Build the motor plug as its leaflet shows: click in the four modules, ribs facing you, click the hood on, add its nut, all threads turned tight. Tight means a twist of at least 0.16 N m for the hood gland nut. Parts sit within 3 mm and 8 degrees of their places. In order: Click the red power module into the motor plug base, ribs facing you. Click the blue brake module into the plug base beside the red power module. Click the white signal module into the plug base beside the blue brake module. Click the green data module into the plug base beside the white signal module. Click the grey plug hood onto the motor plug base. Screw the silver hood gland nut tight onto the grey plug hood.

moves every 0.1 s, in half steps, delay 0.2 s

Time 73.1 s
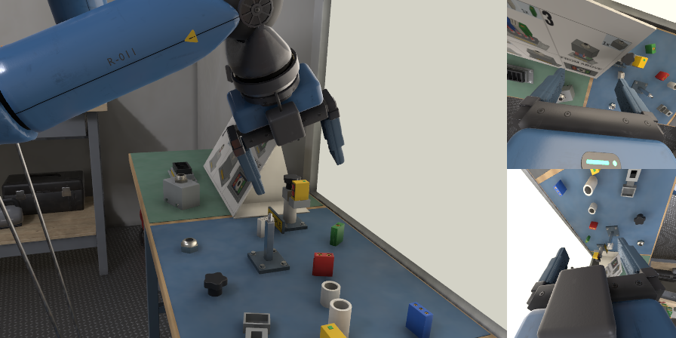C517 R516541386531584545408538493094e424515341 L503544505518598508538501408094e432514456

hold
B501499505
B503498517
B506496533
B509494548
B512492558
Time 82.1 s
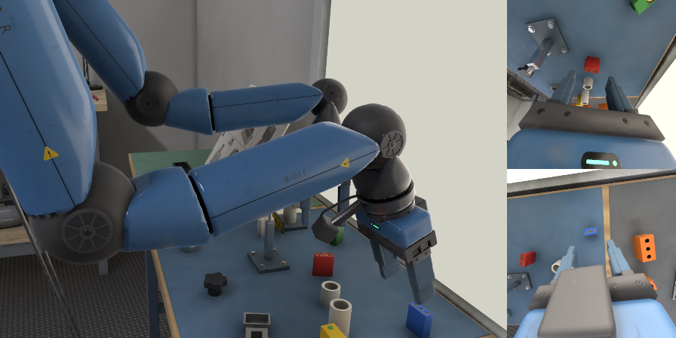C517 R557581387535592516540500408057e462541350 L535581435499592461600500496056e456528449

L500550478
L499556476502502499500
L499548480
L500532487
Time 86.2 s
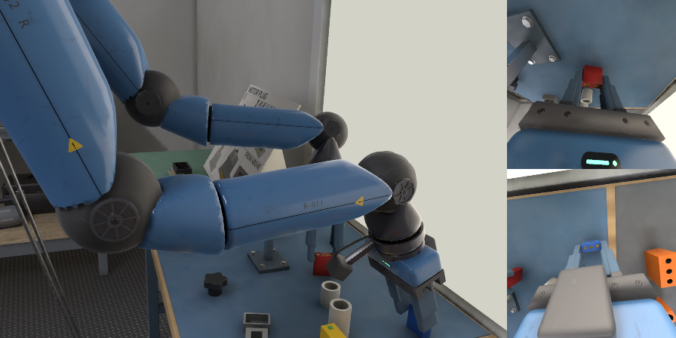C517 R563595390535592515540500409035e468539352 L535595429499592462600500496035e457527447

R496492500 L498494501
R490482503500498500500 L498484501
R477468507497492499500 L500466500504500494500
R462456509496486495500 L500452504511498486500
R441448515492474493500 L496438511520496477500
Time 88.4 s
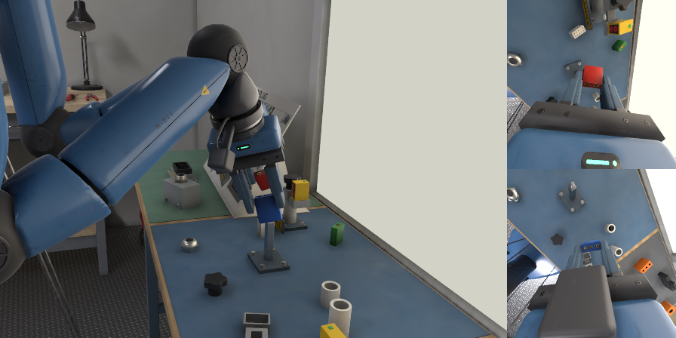C517 R508560406529592527596473488035e439544341 L508564451540592503591460492035e413544444

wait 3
B500504503
B500512510
B500522517
L497500508499500498500 B499531524
B499540530
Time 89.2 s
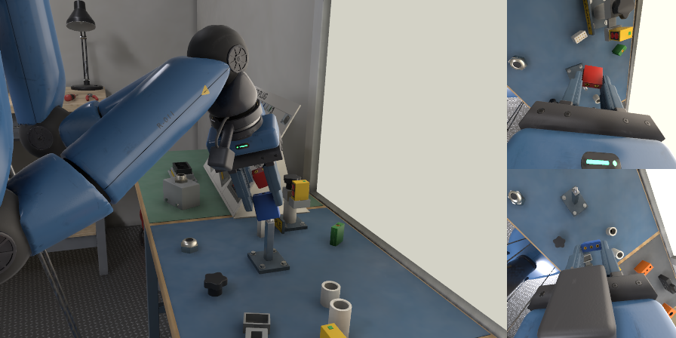C517 R506560410528592528596474490035e439544344 L506564456540592504592461493035e411544446

B499546536
B499550540
B498553543
B498555544
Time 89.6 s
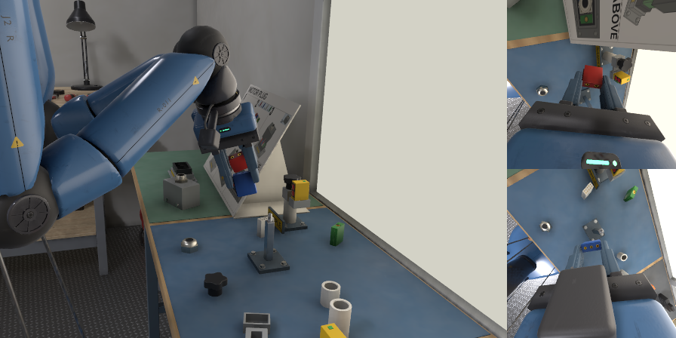C517 R498560434526592530596473498035e437544363 L495564479540591507592460501035e400544462

B498556545
B498555544
B498552541
B498548538
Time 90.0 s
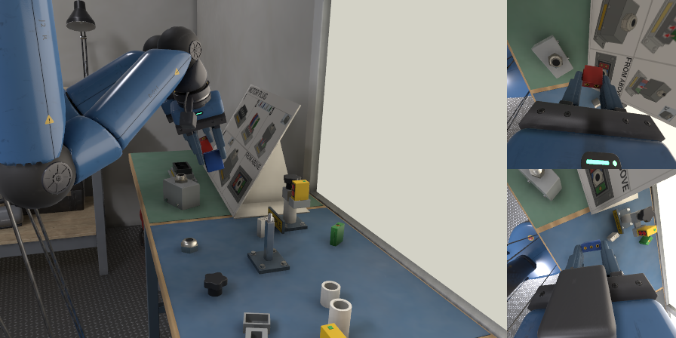C517 R479560473521592534596473513035e431544390 L469564518538591513590460515035e380544484

B499542534
B499535528
B500527521
B500518515
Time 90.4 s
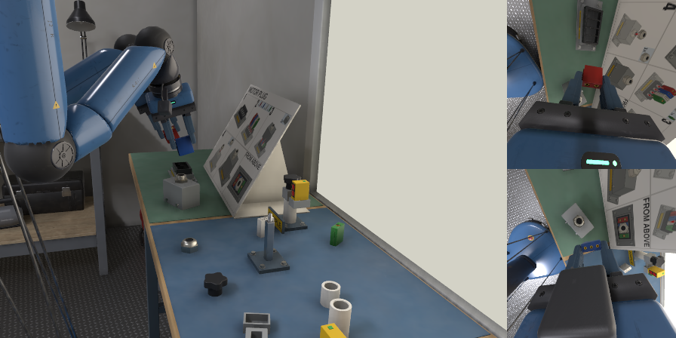C517 R461560501518592536593473523035e422544414 L445564544537591517588460525035e360544500

B500509508
hold
hold
hold
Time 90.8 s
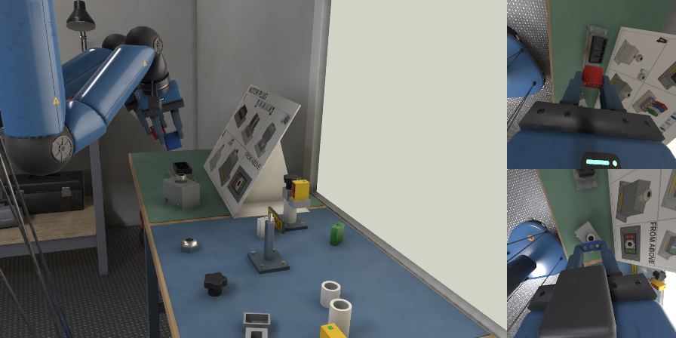C517 R454560510516592536592473527035e418544423 L437564552536591519587460529035e352544506

hold
hold
hold
hold
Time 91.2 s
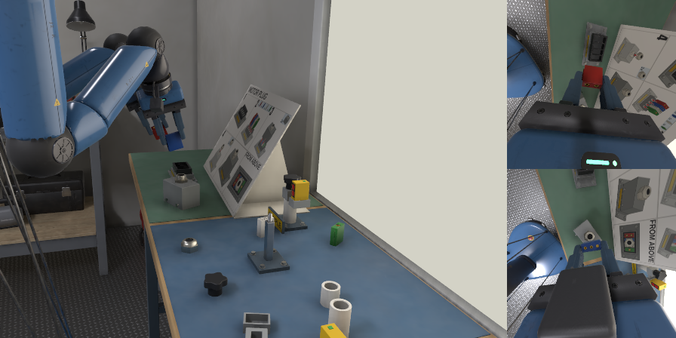C517 R455560508516592537593473527035e418544422 L438564551536591519587460528035e352544506

hold
hold
L504502505498500501500
L506506513496500502500
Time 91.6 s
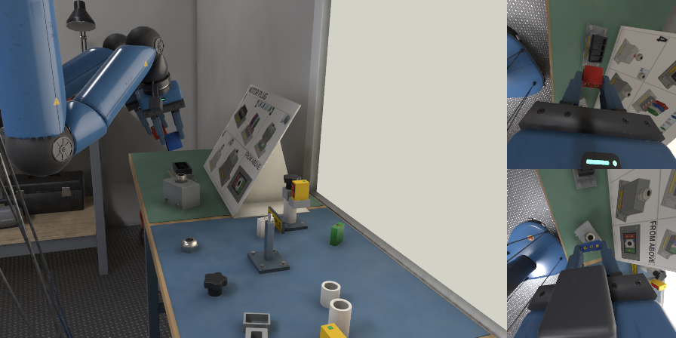C517 R455560509516592537593473527035e418544423 L437564551536591519587460528035e352544506

L512514525489502505500
L521524539482502509500
L529534550471504514500
L532538553460506517500
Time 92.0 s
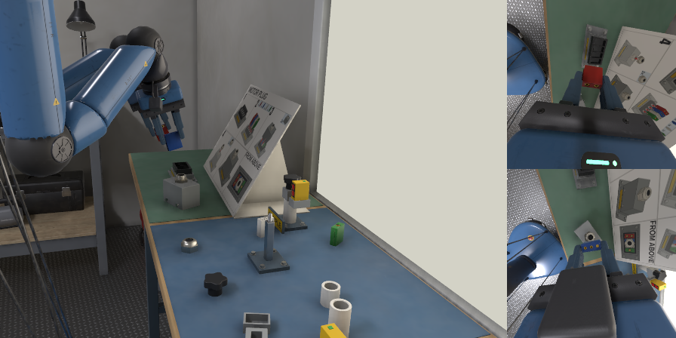C517 R455560509516592537593473527035e418544423 L440566555533593513589464530035e356543509

L529534550454508520500
L524530544456506519500
L517526534463504516500
L510522522472504511500
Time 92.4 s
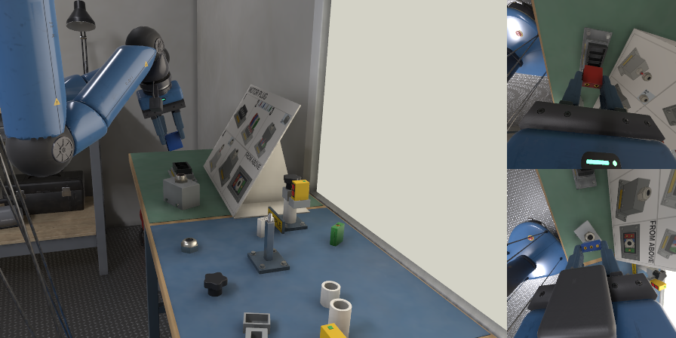C517 R455560509516592537593473527035e418544423 L446574566520596482593487533035e373537524

L506516513483502506500
L503508505
L501504502498500501500
hold
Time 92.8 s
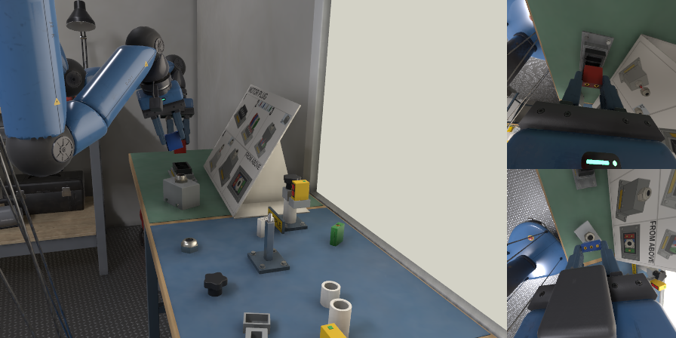C517 R455560509516592537593473527035e418544423 L449579571512592464595500532035e383529537

hold
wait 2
L499508498502500499500
L501518497
L501526497
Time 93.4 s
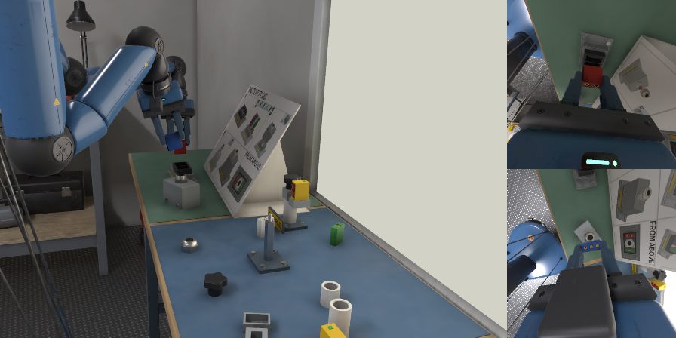C517 R455560509516592537593473527035e418544423 L449579571512592464595500532035e383528538

L500526500
L500524500
L500522500
L500524500
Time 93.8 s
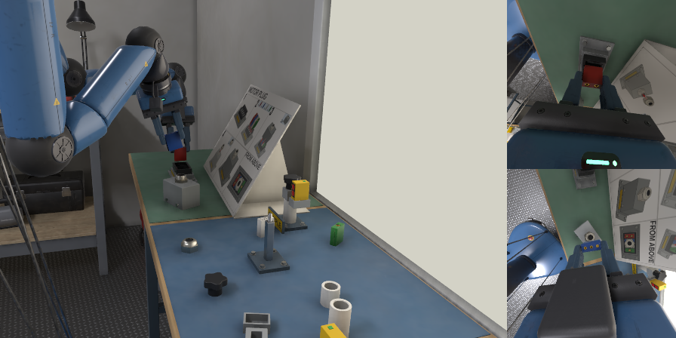C517 R455560509516592537593473527035e418544423 L449585571512592464595500532035e383528537

L500528500
L500540500
L500538500501500502500
L500532500
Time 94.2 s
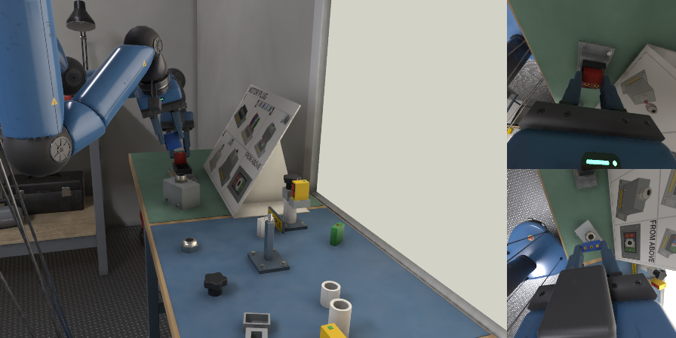C517 R454560508516592537592473527035e418544423 L449589571513592464595499532035e383528538

hold
hold
L500510500
L500498500
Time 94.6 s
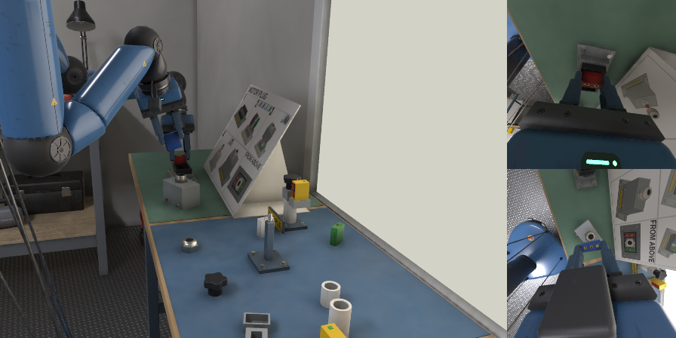C517 R454560508516592537592473527035e418544423 L449591571512592464595500532035e384527539

L500496500
hold
hold
hold
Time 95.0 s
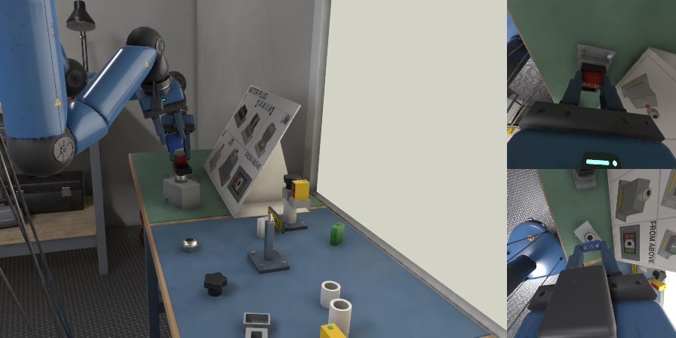C517 R455560509516592536593473527035e418544423 L449591571512592464595500532035e383529538

hold
L500498500500500500517
L500500500
hold
hold
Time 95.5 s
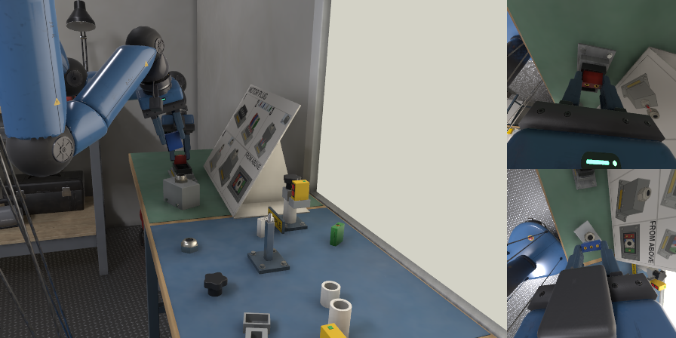C517 R455560509516592537593473527035e418544423 L449591571512593464595500532035e383528538

hold
L500500500
hold
hold
R499500507 L498492501
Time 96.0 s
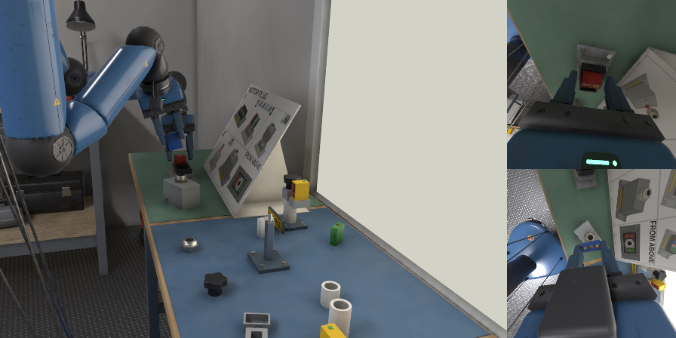C517 R455560509516592537593473527035e418544423 L449591571512593464595500532052e383528538

R499504516 L496484502502500499500
R499510534 L493474508509498496500
R498514552503500501500 L485466519517498494500
R496520575504500503500 L470466535533496491500
R495524591504498505500 L460470551548494485500
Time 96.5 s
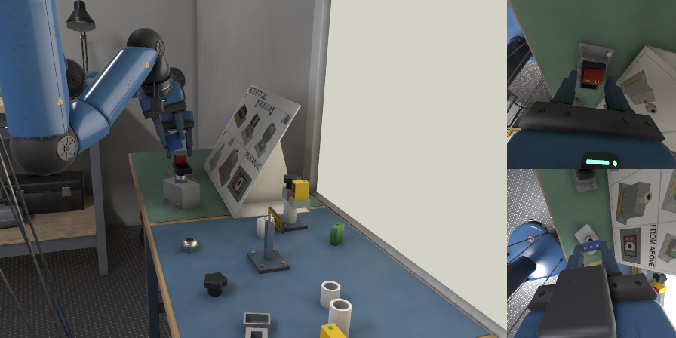C517 R455561513516592536593473527035e419544426 L448587572514593467595497532052e382530536

R493526601505498506500 L448474563557494485500
R493528604505498511500 L438478570560494486500
R491530605502496517500 L428480573554494492500
R490530603499494521500 L425480574543494497500
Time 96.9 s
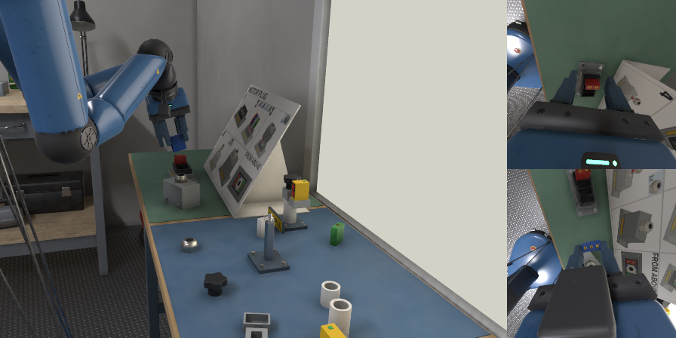C517 R454567532512591539593476527035e423542439 L440580582523597500592478531052e370537527

R491528596498494523500 L428484571530496501500
R494528583497496521500 L430486563518496505500
R495526563497498517500 L442488550509498505500
R496520542499498512500 L456492537504498505500
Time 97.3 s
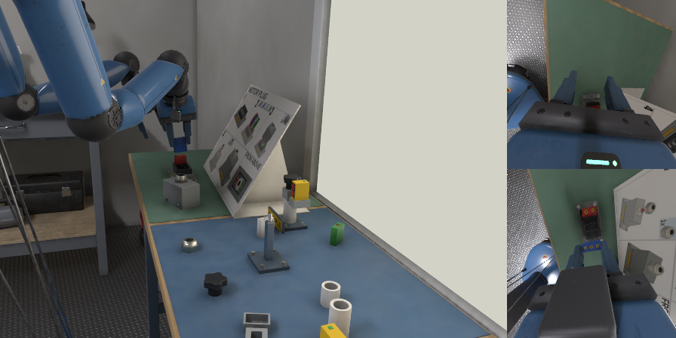C517 R452574554498592538595490530035e429536457 L424576598526591532590465525052e359542519

R499512525 L473494522
R499508512499500503500 L486496509
L495496503
hold
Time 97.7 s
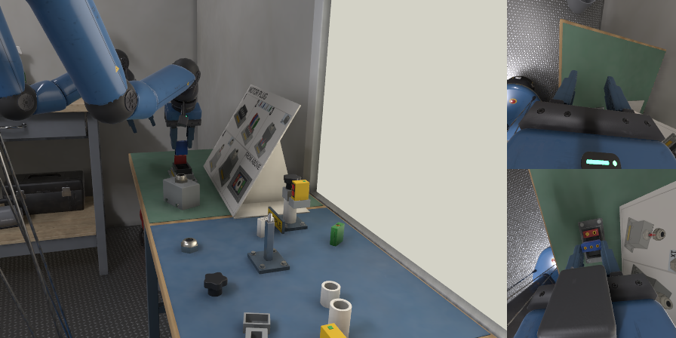C517 R451578565489592537595499532035e433531468 L414574607523590536591466525052e358541521

L500500500
hold
hold
hold
R500504500
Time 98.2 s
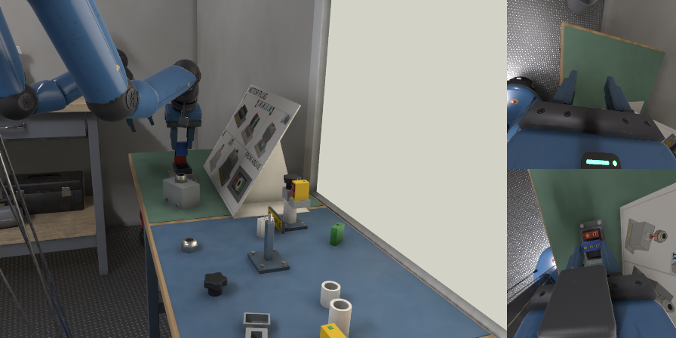C517 R451579565488592536595500532035e433530468 L413574607523590537591466525052e357541521

R499508503
R499510503502500499500
R498514501
R500520500
R500524500
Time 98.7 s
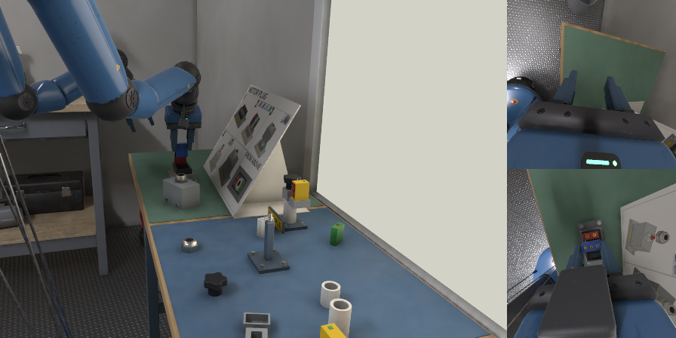C517 R451581566488592537595499532035e433530468 L413574607523590537591466525052e357541521

R500524500
R499522498
R500524500
R500528500
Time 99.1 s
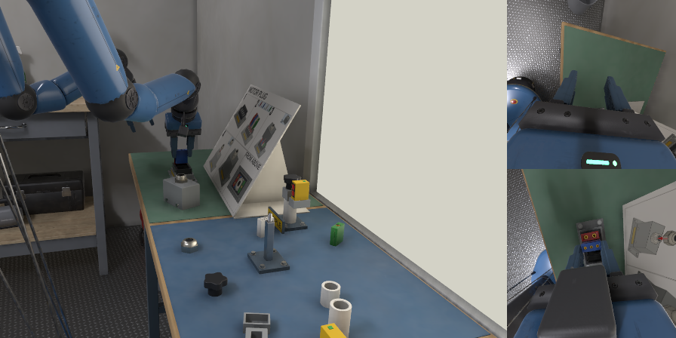C517 R451586566488592537595499532035e433530468 L413574607523590537591466525052e357541521

R500530500
R500532500
R502534499
R502532499496500500500
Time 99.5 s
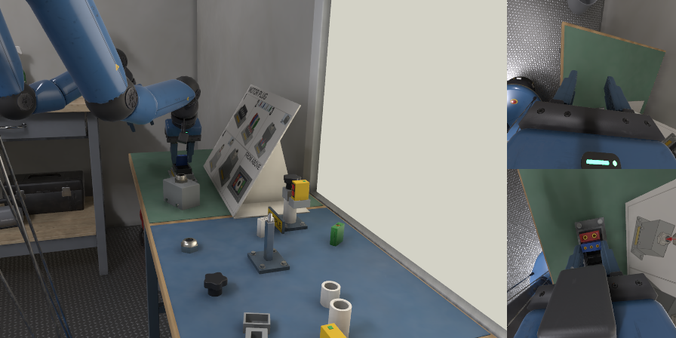C517 R451589566488592538595499532035e433530468 L413573607523590537591466525052e358541521

hold
hold
R500510500
R500498500
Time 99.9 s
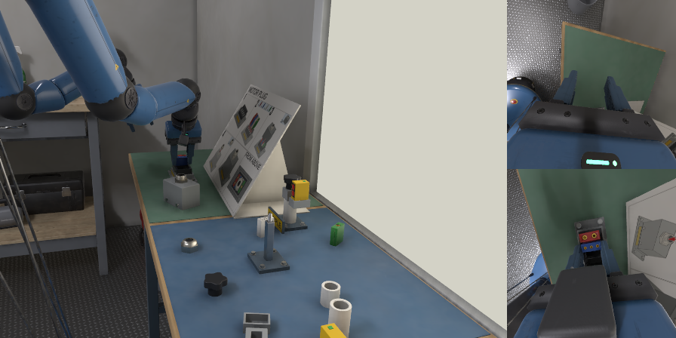C517 R451591566488592538595499532035e433530468 L413573607523590537591466525052e357541521

R500496500
hold
hold
hold
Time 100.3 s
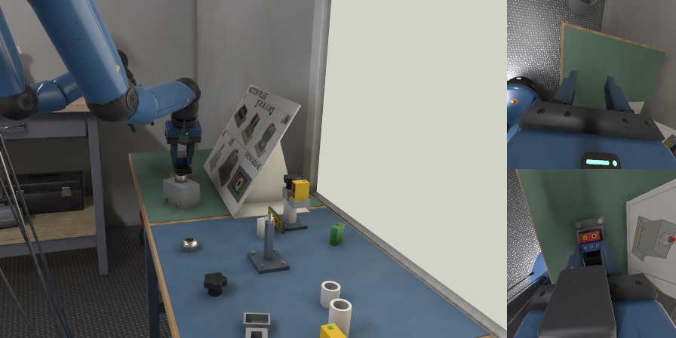C517 R451591566488592536595499532035e433530468 L413574607523590536591466525052e357542521

hold
R500498500
R500500500500500500517
hold
hold
